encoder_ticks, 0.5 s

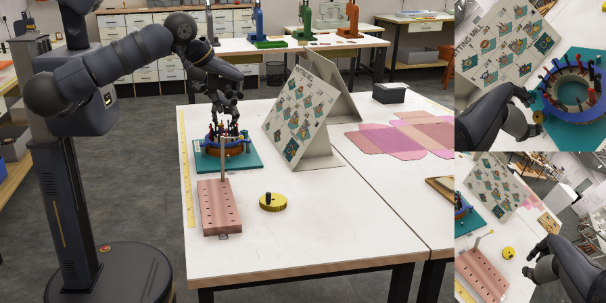R joints 130 68 -107 90 106 -73 -3, 545 -374 319, 0 0 -100, 91 42 0, 4, tips 15 33 125, 16 61 125, 6 43 74, -10 40 66, -21 39 59. L joints 98 49 -108 122 51 -66 78, 511 154 78, 0 0 -100, -99 11 0, 42, tips 16 -14 125, 23 -72 125, 7 -71 125, -10 -41 66, -22 -39 60. Torso joints 634. Base. Camera 597 -1322 629, -5 91 -41, 100 4 -3
3526,2820,832,3070,3258,1213,2018,4,15,33,125,16,61,125,6,43,74,-10,40,66,-21,39,59,3168,2607,819,3439,2633,1301,2938,42,16,-14,125,23,-72,125,7,-71,125,-10,-41,66,-22,-39,60,634,0,0,2048

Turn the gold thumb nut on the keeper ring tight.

3526,2822,832,3070,3258,1213,2017,4,15,32,125,15,61,126,6,43,74,-10,41,65,-22,40,59,3167,2567,821,3380,2649,1317,2924,34,14,-23,124,23,-72,125,7,-71,125,-10,-41,66,-21,-39,59,634,0,0,2048
